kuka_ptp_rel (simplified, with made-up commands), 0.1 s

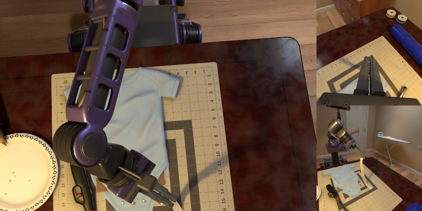R joints -6 64 -43 37 81 75 103, 799 61 1014, 43 56 -71, 79 -61 -1, 2. Torso joints 52. Camera 765 39 1736, -21 2 -98, 8 100 0

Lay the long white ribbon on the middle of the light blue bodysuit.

PTP_REL {A1 1.16, A2 -0.86, A3 0.40, A4 2.09, A5 -0.45, A6 0.84, A7 -2.32}
GRIP(0.0)
